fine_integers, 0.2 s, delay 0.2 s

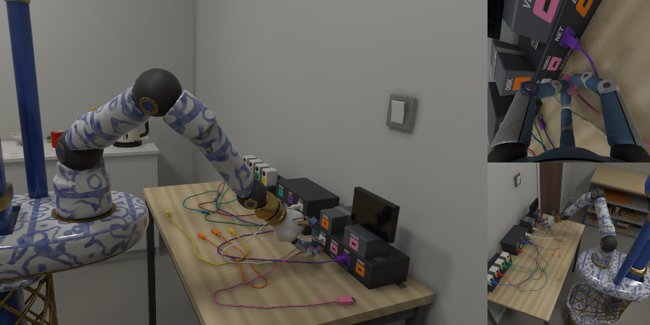R 617 -258 52, 74 -3 -67, -67 1 -74, 10, tips 0 -7 141, 15 3 144, -16 3 144. Base. Camera 59 -1050 547, 38 88 -27, 92 -39 4
61684,-25780,5167,-17123,17593,-7873,1018,0,-739,14069,1536,342,14446,-1582,320,14426,0,0,0

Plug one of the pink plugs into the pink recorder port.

63874,-25651,4091,-17113,17586,-7846,0,0,-739,14164,-504,28,13398,420,121,13426,7,-1,3
